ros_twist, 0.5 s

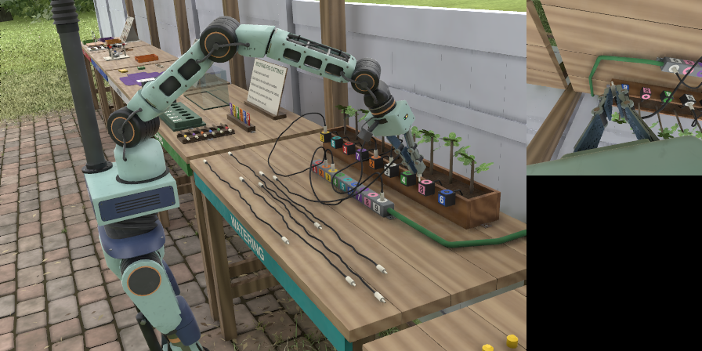R 658 -391 1077, 46 -6 -88, -33 91 -24, 10. Base. Camera -160 -1485 1595, 32 88 -36, 92 -38 -9

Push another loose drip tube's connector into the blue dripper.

twist: {linear: {x: 0.124, y: 0.055, z: -0.040}, angular: {x: 0.39, y: -0.40, z: -0.41}}
gripper: {position: 0.000}
cmd_vel: {linear: {x: 0.000, y: 0.000}, angular: {z: 0.000}}
